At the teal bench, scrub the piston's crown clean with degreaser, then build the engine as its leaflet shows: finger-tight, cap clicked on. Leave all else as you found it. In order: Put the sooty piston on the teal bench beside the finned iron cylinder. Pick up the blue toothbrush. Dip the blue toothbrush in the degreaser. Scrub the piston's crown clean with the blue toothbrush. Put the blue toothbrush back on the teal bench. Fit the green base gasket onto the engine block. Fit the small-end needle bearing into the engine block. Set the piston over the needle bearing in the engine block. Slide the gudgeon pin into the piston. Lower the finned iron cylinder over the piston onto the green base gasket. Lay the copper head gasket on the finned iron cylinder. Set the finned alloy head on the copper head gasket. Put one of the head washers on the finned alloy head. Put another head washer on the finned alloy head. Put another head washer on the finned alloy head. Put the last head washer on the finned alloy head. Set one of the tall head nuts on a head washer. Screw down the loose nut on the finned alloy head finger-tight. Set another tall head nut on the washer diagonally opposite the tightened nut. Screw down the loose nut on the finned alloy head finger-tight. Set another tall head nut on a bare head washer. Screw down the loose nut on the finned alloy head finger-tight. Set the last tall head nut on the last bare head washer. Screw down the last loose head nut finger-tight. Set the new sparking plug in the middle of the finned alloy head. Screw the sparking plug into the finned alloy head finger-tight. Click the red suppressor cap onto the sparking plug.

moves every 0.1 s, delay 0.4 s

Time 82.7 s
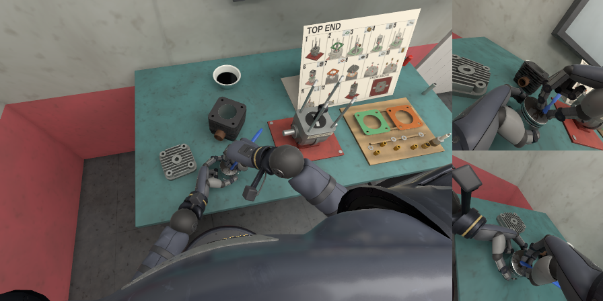C563 R503650316491599507423489563005t514538624i524558625m506559625r490543556l478542551e589619251 L500662319585533542544499410056t514490624i524420625m506419625r490457556l478458551e438626208 E484563

R513501515
R504502506
R485502483
R495501493e494503492
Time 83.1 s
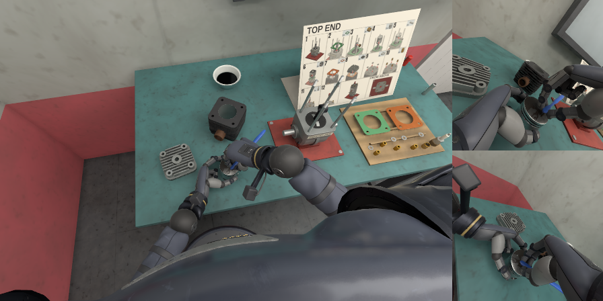C563 R503650316491599507423489563005t514538624i523558625m505558625r490543556l478542551e589619251 L500662319585533542544499410056t514490624i524420625m506419625r490457556l478458551e438626208 E484563

R513501515
R504502505
R486502483
R495501493t502519493i499489496m500491496
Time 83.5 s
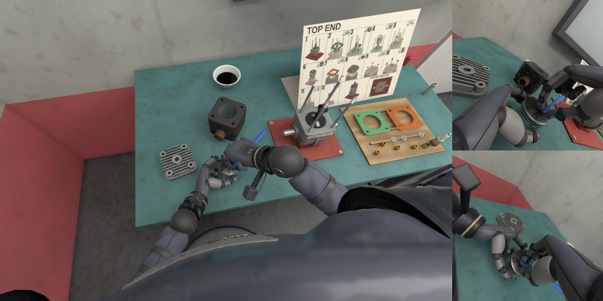C563 R503650316491599506423489563005t515538624i523558625m505558625r490543556l478542551e589619251 L500662319585533542544499410056t514490624i524420625m506419625r490457556l478458551e438626208 E484563

R513501515
R504502506
R486502483
R495501493
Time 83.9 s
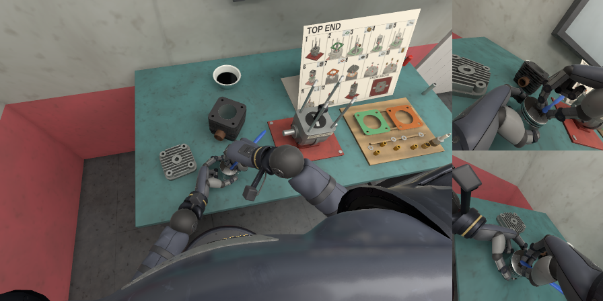C563 R503651316491599506423489563005t515538624i523559625m505558625r490543556l478542551e589619251 L500662319585533542544499410056t514490624i524420625m506419625r490457556l478458551e438626208 E484563

R513501515
R504502506
R485502482
R494501492
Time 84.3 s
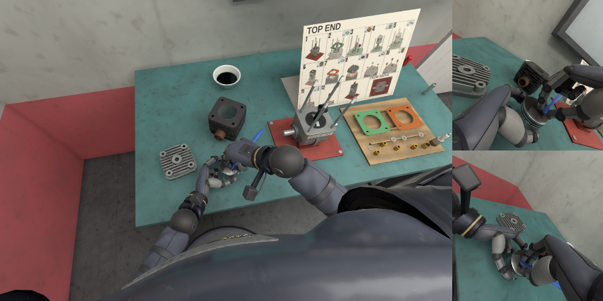C563 R503651316491599506423489563005t514538624i524558625m506559625r490543556l478542551e589619251 L500662319585533542544499410056t514490624i524420626m506419625r490457556l478458551e438626208 E484563

R513501516
R505502506
R484502480
R480501474
